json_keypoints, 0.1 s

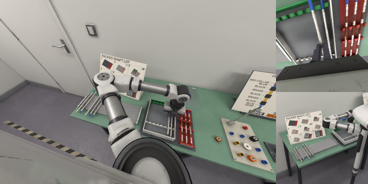R 571 -98 883, 0 1 -100, 0 -100 -1, 9. Base. Head 16 49. Camera 245 22 1438, 64 18 -75, 28 -96 0
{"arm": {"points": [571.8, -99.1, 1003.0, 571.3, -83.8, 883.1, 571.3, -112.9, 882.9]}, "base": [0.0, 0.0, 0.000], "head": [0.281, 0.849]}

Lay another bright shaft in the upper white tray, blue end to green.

{"arm": {"points": [571.5, -98.2, 997.0, 571.1, -87.3, 877.1, 571.0, -107.4, 876.9]}, "base": [-0.2, 0.0, 0.000]}
